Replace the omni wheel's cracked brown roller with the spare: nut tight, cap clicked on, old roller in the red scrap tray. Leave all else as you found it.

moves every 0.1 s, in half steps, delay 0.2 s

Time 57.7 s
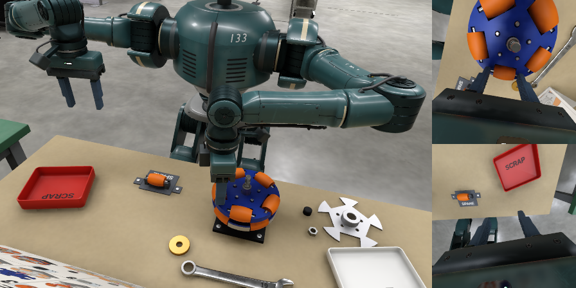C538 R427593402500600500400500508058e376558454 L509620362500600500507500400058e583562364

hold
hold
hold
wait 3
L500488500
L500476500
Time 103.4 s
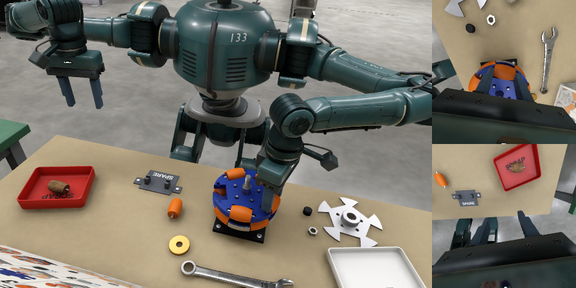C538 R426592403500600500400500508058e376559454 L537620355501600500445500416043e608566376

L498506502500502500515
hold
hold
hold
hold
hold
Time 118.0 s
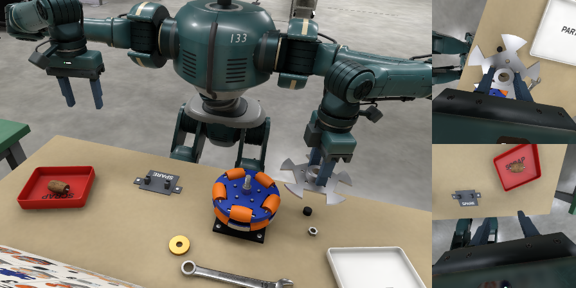C538 R426592403500600500400500508058e376560454 L557605363501600500505500400041e626562395

L398488503500498500500
L406494502500498500500e421476444
L426502502500498502500
L450506502500498502500
L470510499500498500500
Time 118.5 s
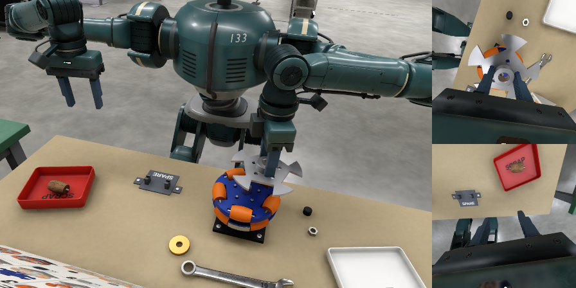C538 R426592402500600500400500508058e376559453 L531601363501600501507501400041e605555375

L484510500500498500500
L494508499
L498504500498498502500
hold
hold
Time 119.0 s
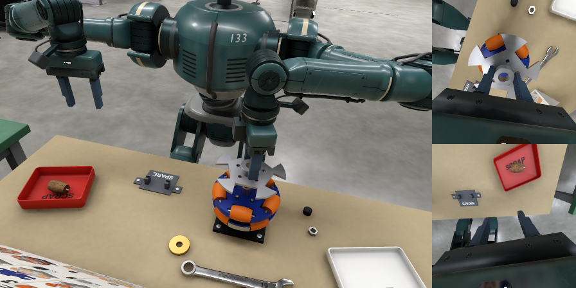C538 R426592403500600500400500508058e376559453 L524604363500600501509501400041e598555371

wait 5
L500506500
L500514500502500498500
L500520502
L498524500500500500500
L500528500
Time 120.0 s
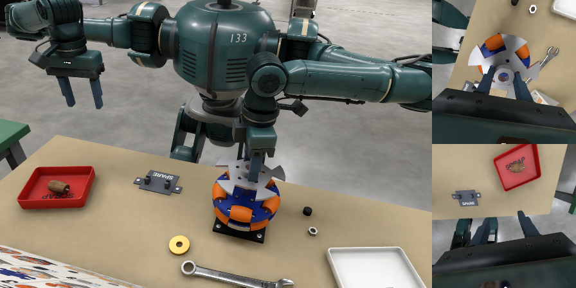C538 R426592403500600500400500508058e376559454 L524606363501600501509501400041e598556371

L500528500
L500528500
L500526502
L500526502
L500524500
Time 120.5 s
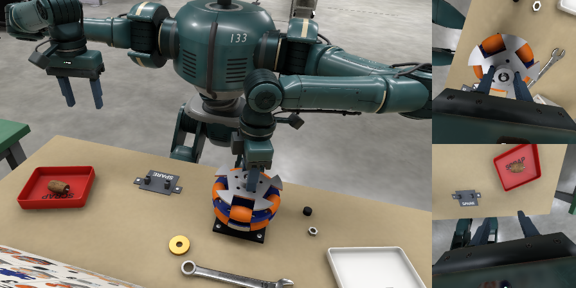C538 R426592403500600500400500508058e376559454 L524613363501600501509501400041e598559370

L500520500
L500512500
hold
L500502500
hold
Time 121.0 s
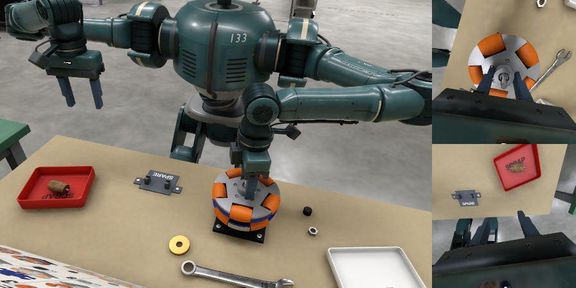C538 R426592403500600500400500508058e376559454 L524619363501600500509500400041e598562370

hold
L500502500500500500517
hold
hold
hold
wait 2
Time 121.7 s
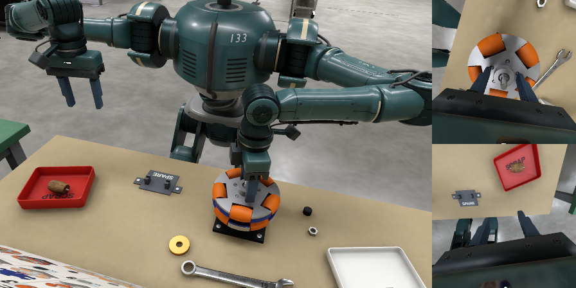C538 R426592403500600500400500508058e376560454 L524619363501600500509500400056e598562370

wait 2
L500486500
L500472500500498500504
L491460495500488500500e492474499
L479456488500476500500
L457468477500470500500
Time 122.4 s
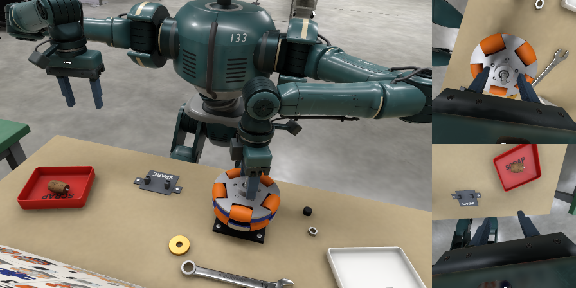C538 R426592403500600500400500508058e376559454 L524615363501600500511500401063e598561370

L438486465500468500500
L425508456500468500500
L418524455500468500500
L420538455500468500500
L425548456498470500500
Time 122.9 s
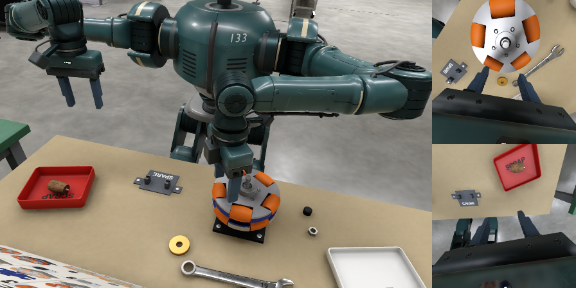C538 R426592403500600500400500508058e376559453 L509611354501600501539500408062e585557365

L431560459498470502500
L438566467498468502500
L455566475498468500500
L472558483498470500500
L487544491498474502500
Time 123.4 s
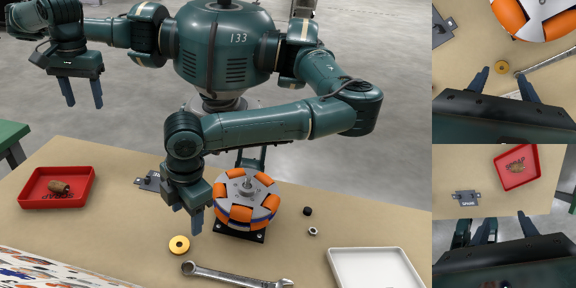C538 R426592403500600500400500508058e376559453 L492624344500600501562500421062e564563361

L496528498498480502500
L500514498
L500504500500496500500
hold
L500500500
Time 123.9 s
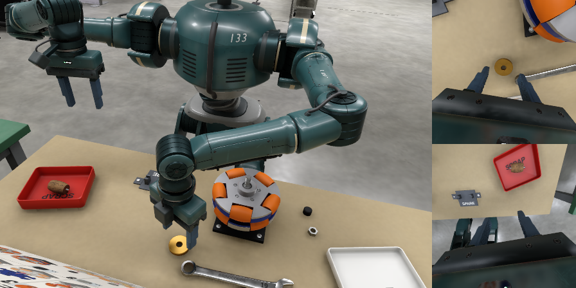C538 R426592403500600500400500508058e376559454 L488634342500600500577500436062e559569361

L500502500
L500510500
L500522500
L500534500
L500538500
L500532500
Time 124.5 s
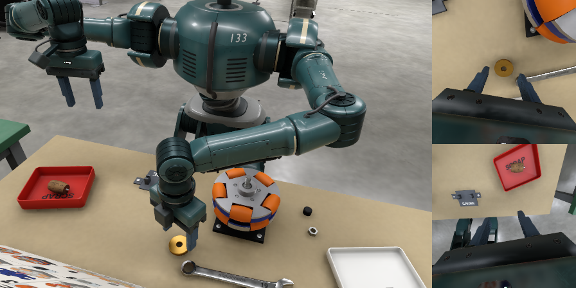C538 R426592403500600500400500508058e376559454 L488635342500600500577500436062e559570361

L500522502
L500510500
hold
hold
L498500500500500500472
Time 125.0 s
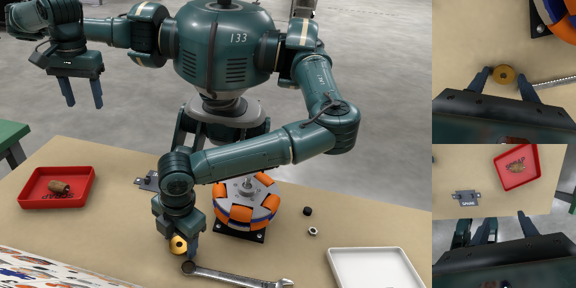C538 R426592403500600500400500508058e376559454 L488643342500600500577500436062e558574361

hold
hold
hold
hold
hold
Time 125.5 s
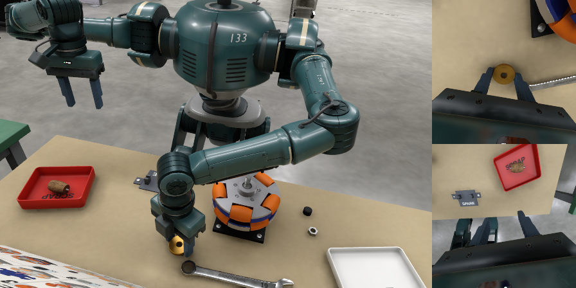C538 R426592403500600500400500508058e376559454 L488643342500600500577500436046e558574362

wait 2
L502484500500498500500
L502464502500494500500
L506434503500486500500e514460496
L513412507500478500500e520444500
L528402513500474500500e536442502
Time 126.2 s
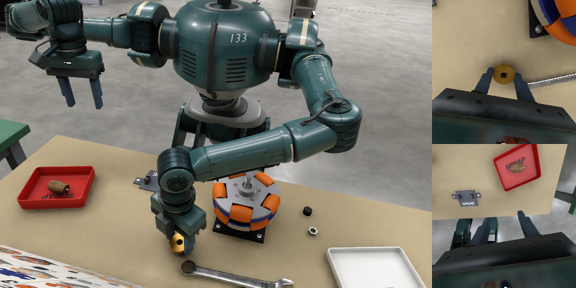C538 R426592402500600500400500508058e376559454 L488640342500600500578500438046e559572361

L539406522500474498500e547452505
L551414528500476498500e557456508
L562424535502476500500e564462511
L573434540502476500500e578464517
L582448545502474498500
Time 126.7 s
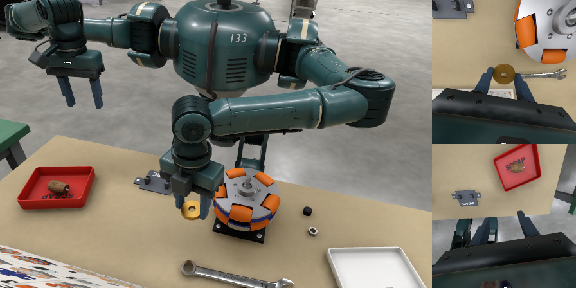C538 R426592402501600500400501508058e376559453 L496616347500600499590500457046e569558362

L584464547500474498500
L582478547500476500500
L565494539502476500500
L545506525502474500500
L526510513502474498500
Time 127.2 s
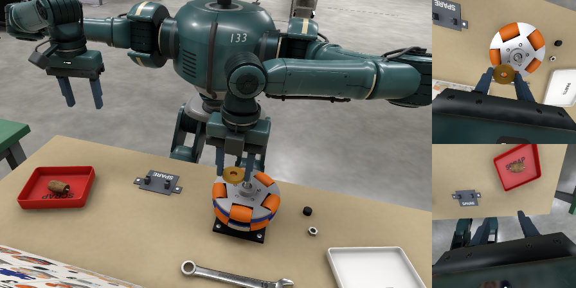C538 R426592403501600500400501508058e376559454 L517603359500600499598500479046e591552369

L513510507500476498500
L506508503500476500500
L502506502500476500500
L500504500500486500500
L500500500500496500500
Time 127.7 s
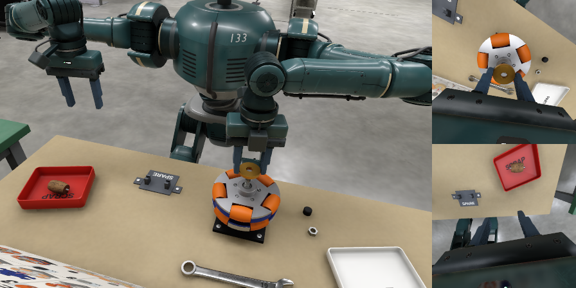C538 R426592403501600500400501508058e376559454 L524605363500600500600500503046e598553372

hold
hold
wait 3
L498508500
L498516500
L500524500
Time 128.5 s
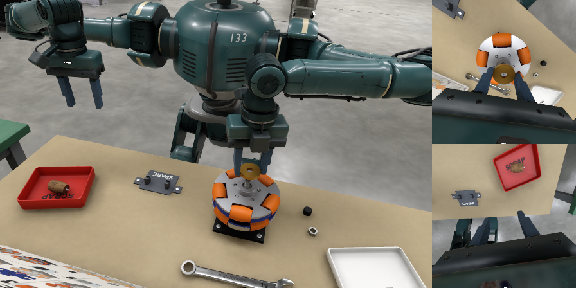C538 R426592403500600500400500508058e376559454 L524606363500600500600500509046e598553372

L500528500
L500530500
L500528502500500502500
L500522502
L500514500
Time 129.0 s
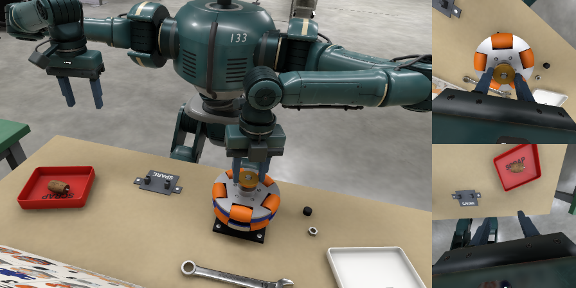C538 R426592403500600500400500508058e376559454 L524612363500600500600500509046e598556371

L500506500
hold
hold
L500504500500500500516
hold
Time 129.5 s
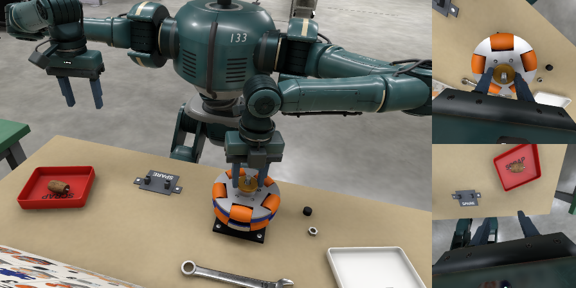C538 R426592403500600500400500508058e376559454 L524615363500600500600500509046e598557371

hold
hold
hold
hold
L500484500500500500470
L502466500500498500500
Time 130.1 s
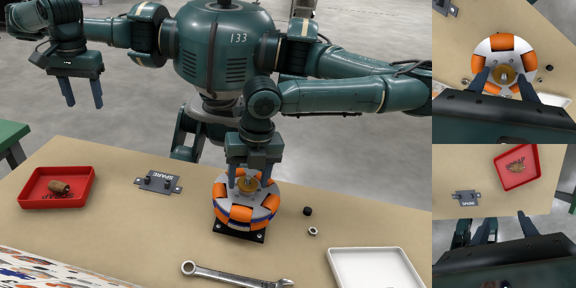C538 R426592403500600500400500508058e376559454 L524616363500600500600500509062e598558371

L514450496500494500500e509476511
L529444493500490500500e524474519
L551460486500490500500e544486529
L570486482500490500500
L584516479500490500500
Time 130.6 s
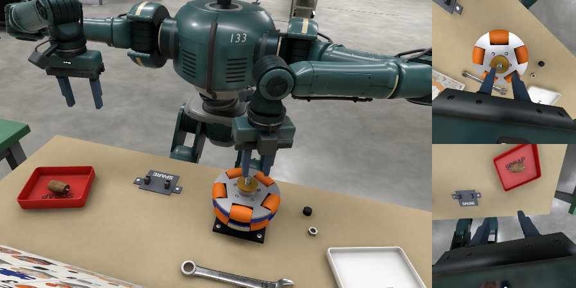C538 R426592403501600500400501508058e376559454 L528605362499600500599501514032e601553373

L590536478500490498500
L588552480502490498500
L580562481500490500500
L574570482500490500500
L564574483500490500500
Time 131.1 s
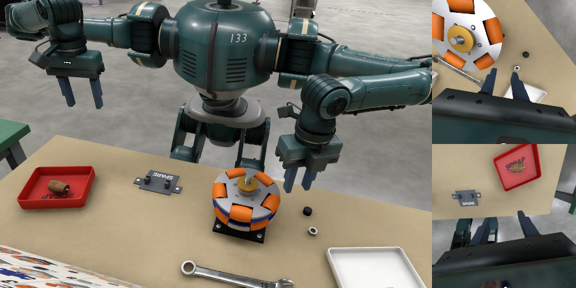C538 R426592403501600500400501508058e376560454 L551613357499600500597500524032e618559385

L549572487500490498500
L531564492498490498500
L516546496498492500500
L506528499500494500500
L502514500500496500500
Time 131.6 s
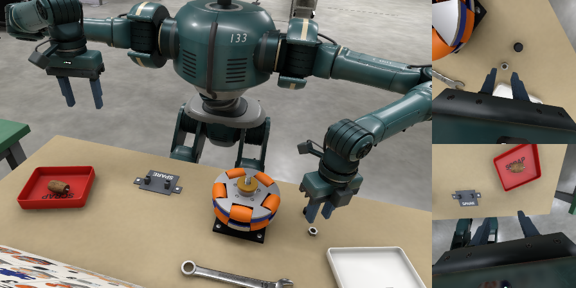C538 R426592403501600500400501508058e376560454 L565632354500600500595500533032e626567394

hold
hold
hold
L500510500
L500522500
L500534500e497502492
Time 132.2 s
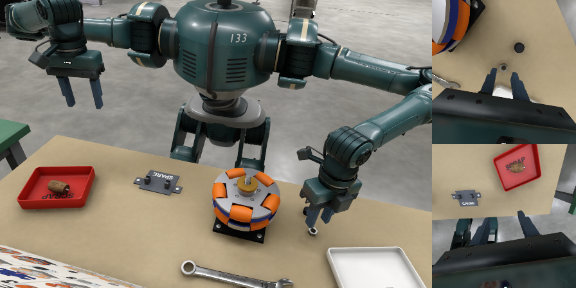C538 R426592403500600500400500508058e376559454 L565634354500600500594500535032e626568395

L498538498e493504491
L500532500e495504492
L500522500
L500510500
hold
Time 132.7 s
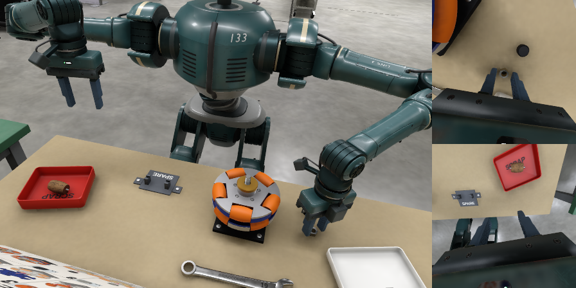C538 R426593403500600500400500508058e376559454 L565642354500600500594500535032e625569393

L500500500
L500500500500498500468
hold
L500500500500500500500
hold
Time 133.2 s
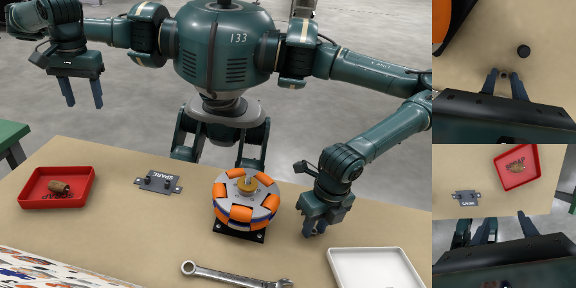C538 R426592403500600500400500508058e376559454 L565644354500600500594500535026e625569393

hold
hold
L500484500
L498466500500498500500
L494438501500490500500
L486418502500480500500
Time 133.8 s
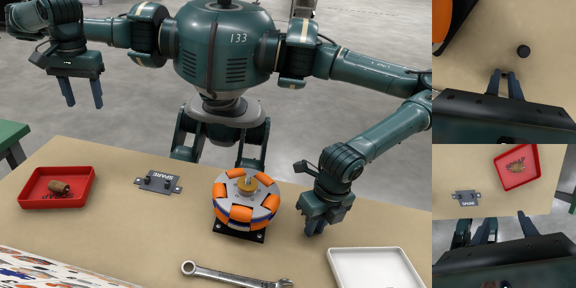C538 R426592402500600500400500508058e376559454 L565642354500600500594500535018e625569394

L469410508500472500500
L451414513502470500500
L436424517502468498500e465464460
L424434519500468500500
L418444519500468500500
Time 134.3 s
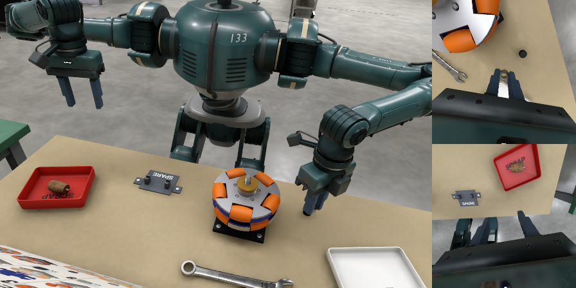C538 R426592403500600500400500508058e376559454 L559622355499600500585501553018e624564392

L414452522500468500500
L412458522500468500500
L418464521500468502500
L436476517500466502500
L455486511500466502500
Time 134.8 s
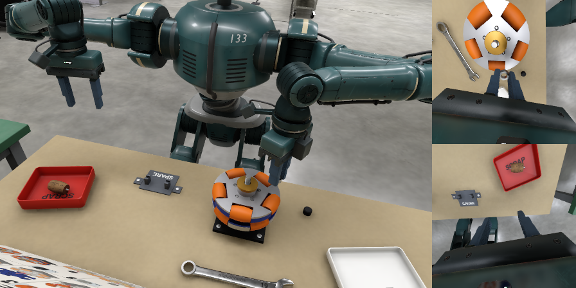C538 R426592403500600500400500508058e376560453 L536607361500600500565500576018e608555378

L473492507500468500500
L484496504500468500500
L492498501500468500500e494488499
L496498500500470502500
L498498500500482502500
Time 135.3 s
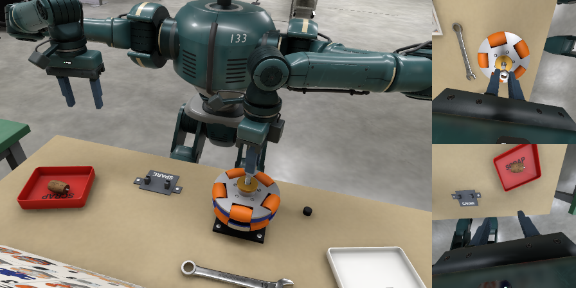C538 R426592403500600500400500508058e376560453 L525602363500600500539500592018e598550373

hold
L500500500
hold
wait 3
L500510498
L500520498
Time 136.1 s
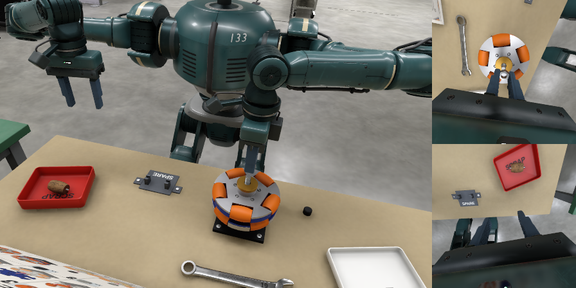C538 R426592403500600500400500508058e376559454 L524602363499600500526500597018e598549373

L500528498
L500530500
L500528500
L500524500
L500520500
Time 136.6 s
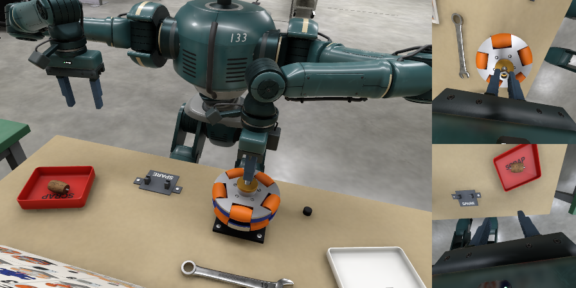C538 R426592403500600500400500508058e376559454 L524608363499600500526500597018e598552372

L500516502
L500508502
L500504500
hold
hold
L500504500500544500500
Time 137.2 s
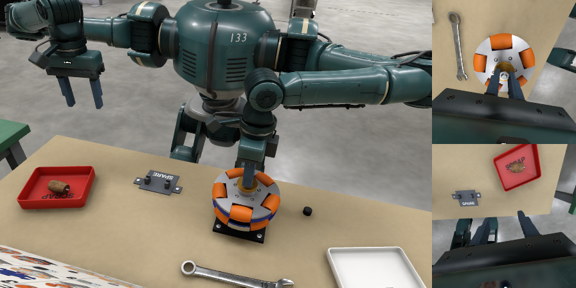C538 R426592403500600500400500508058e376559454 L524612363499600500526500597018e598554372

L500504500500590500500
L500504500500608500500e498508498
L500504500500610500500
L500504500500612500500
L500504500500612500500
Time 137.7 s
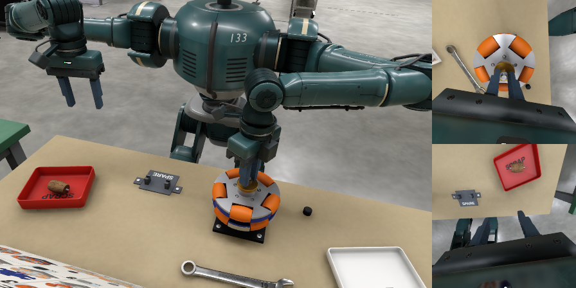C538 R426592403500600500400500508058e376559454 L524612363499600500577500563018e598555371

L500504500500610500500e502502500
L500504500500610500500
L500504500500610500500
L500502500500610500500
L500502500500610500500
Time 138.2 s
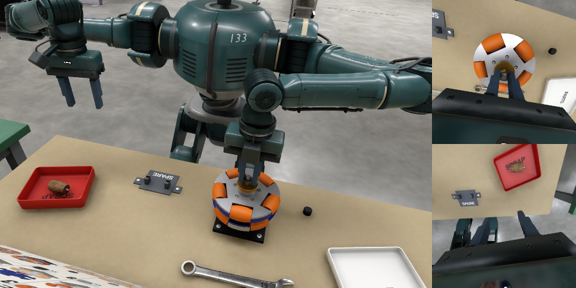C538 R426592403500600500400500508058e376559454 L524612363500600500594500466018e598556371

L502502500500612502500
L502502500500610502500e504506502
L502502500498610500500
L502502500498610500500
L502502500500610500500
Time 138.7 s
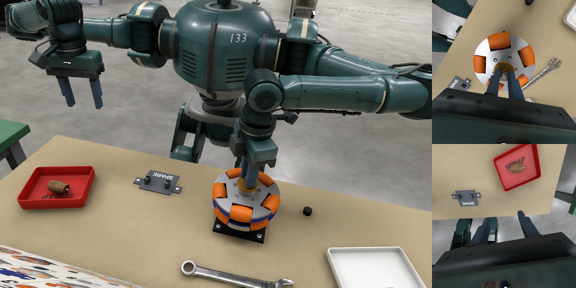C538 R426592403501600500400501508058e376560454 L524612363500600500520500402018e598559371

L502502500500608500500e500502500
L502502500500608500500
L502502500500610500500
L502502500500610500500
L500502500500608500500
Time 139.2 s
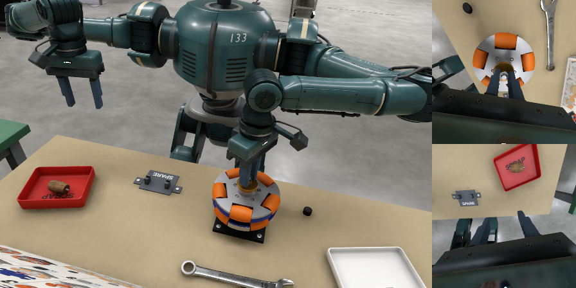C538 R426592403500600500400500508058e376559453 L524612363500600500426500432018e598561370

L500502500500608500500e502502500
L500502500498610500500
L500502500500610500500
L500502500500610500500
L500502500500608502500e504502502
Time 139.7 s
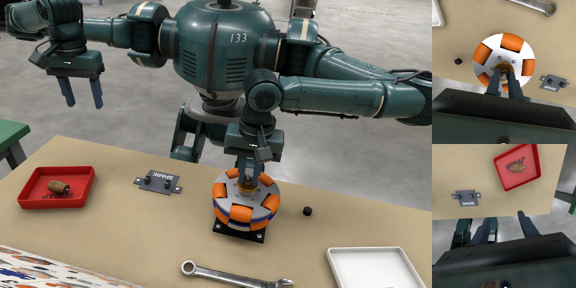C538 R426592403500600500400500508058e376559454 L524612363500600500404500528018e598562370

L500502500500608502500
L500502500500602500500
L500502500500564500500
hold
L500500500500504500500
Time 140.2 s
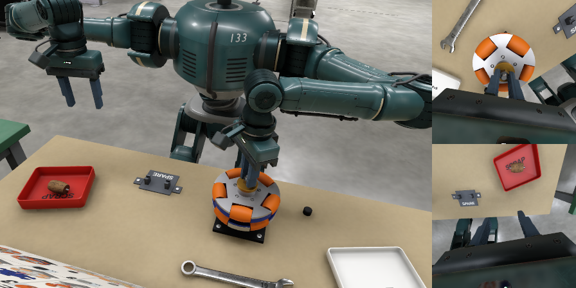C538 R426592403500600500400500508058e376559454 L524613363500600500468500595018e598564370

hold
hold
L500502500500500500511
hold
hold
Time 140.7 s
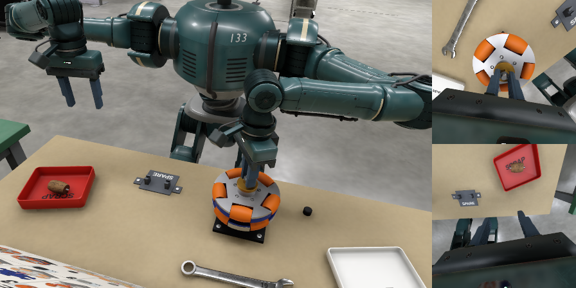C538 R426592403500600500400500508058e376559454 L524613363500600500472500596018e598564370

hold
L500498500500492500500
L500498500500454500500
L500500500500414500500
L500500500500398500500e502490502
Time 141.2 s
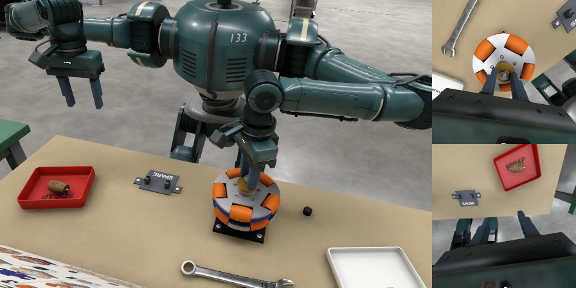C538 R426592403500600500400500508058e376559454 L524613363500600500466500594029e598564370

L500500500500394500500
L500498500500392500500
L500500500500392500500
L500500500500394500500
L500500500500394500500e498492500
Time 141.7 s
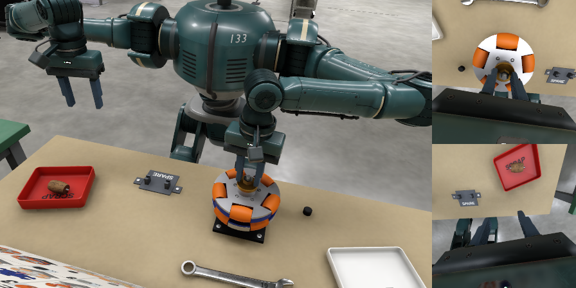C538 R426592403500600500400500508058e376560453 L524613363500600500403500525029e598563370

L500500500500392500500
L500500500500392500500
L500500500500394500500e502490502
L500500500500394500500
L500500500500394500500
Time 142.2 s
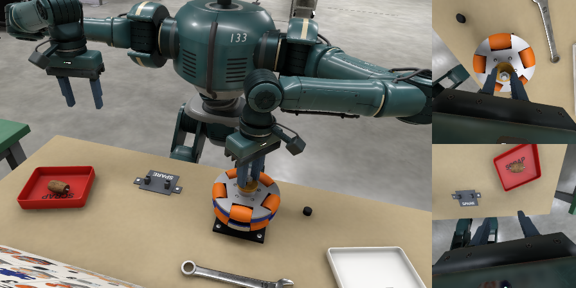C538 R426592403500600500400500508058e376559454 L524613363500600500427500432029e598562370

L500500500500392500500
L500500500500392500500
L500500500500394500500e502490502
L500500500500394500500
L500500500500392500500
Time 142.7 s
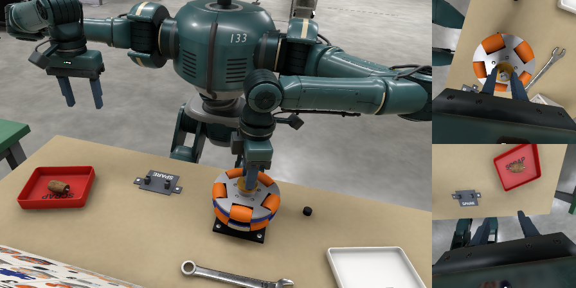C538 R426592403500600500400500508058e376560454 L524613363500600500518500402029e598560370

L500500500500392500500
L500500500500394500500e500488502
L500500500500394500500
L500498500500392500500
L500500500500392500500
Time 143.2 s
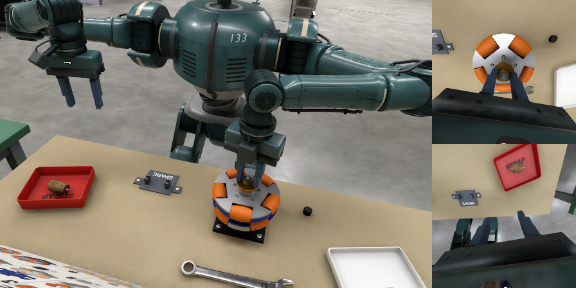C538 R426592403500600500400500508058e376559454 L524613363500600500593500463029e598558371

L500500500500394500500e500490502
L500500500500394500500
L500500500500400500500
L500500500500438500500
L500500500500478500500
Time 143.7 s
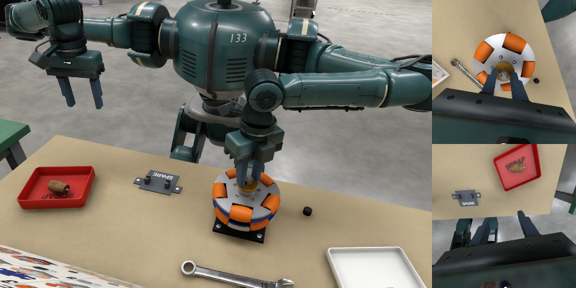C538 R426592403500600500400500508058e376559454 L524612363499600500581501558029e598555371

hold
hold
L500500500500500500471
hold
hold
